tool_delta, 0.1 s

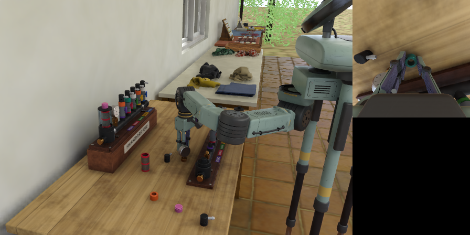R 49 630 1249, 0 100 0, 61 0 80, 26. Base. Camera 1459, 1 36 93, 100 -2 0

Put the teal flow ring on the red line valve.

R498501467500500489492 B500500500
